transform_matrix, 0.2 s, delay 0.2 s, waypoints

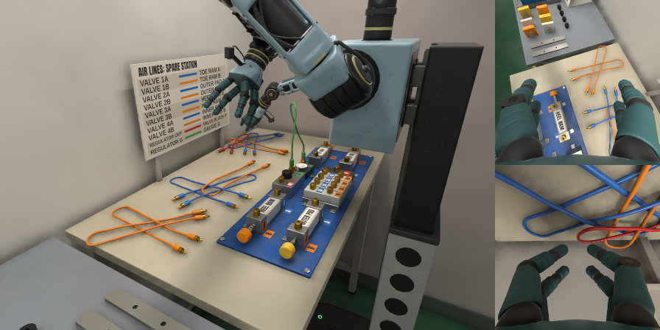R 660 -430 74, 62 0 -79, 0 100 1, 26, tips 19 -21 131, 19 21 131, -19 21 131, -19 -21 131. L 346 201 314, 22 60 -77, 94 -35 0, 112, tips 19 66 131, 19 -66 131, -19 -66 131, -19 66 131. Base. Camera -71 815 495, 46 -79 -40, -86 -50 -2
right matrix: -0.788 0.000 0.615 0.660 0.003 1.000 0.004 -0.430 -0.615 0.006 -0.788 0.074; gripper: 0.026; thumb: 0.019 -0.021 0.131; index: 0.019 0.021 0.131; middle: -0.019 0.021 0.131; ring: -0.019 -0.021 0.131
left matrix: 0.265 0.938 0.223 0.346 0.718 -0.347 0.603 0.201 0.643 0.001 -0.766 0.314; gripper: 0.112; thumb: 0.019 0.066 0.131; index: 0.019 -0.066 0.131; middle: -0.019 -0.066 0.131; ring: -0.019 0.066 0.131
base: 0.000 0.000 0.000

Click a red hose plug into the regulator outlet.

right matrix: -0.788 0.000 0.615 0.676 0.004 1.000 0.004 -0.428 -0.615 0.006 -0.788 0.043; index: 0.019 0.022 0.130
left matrix: 0.265 0.938 0.223 0.346 0.718 -0.346 0.603 0.202 0.643 0.000 -0.766 0.314
